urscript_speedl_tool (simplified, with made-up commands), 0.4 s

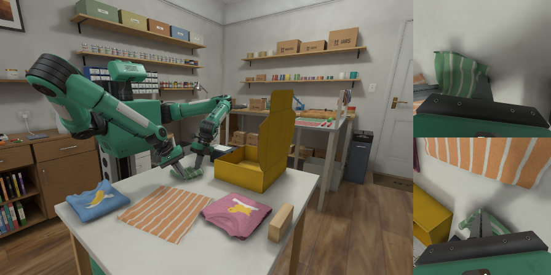R -107 369 794, 48 87 10, -87 48 3, 2. L -48 385 906, -27 95 -18, 78 33 54, 0. Base. Camera 401, 0 25 97, 100 0 0

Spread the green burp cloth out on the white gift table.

right: speedl(in_tool([0.000, 0.000, -0.002, 0.00, 0.00, 0.00]), a=5)
right: rq_move(207)
left: speedl(in_tool([0.013, -0.004, -0.096, -0.01, 0.01, 0.01]), a=5)
left: rq_move(255)
set_base([0.000, 0.000, 0.000])
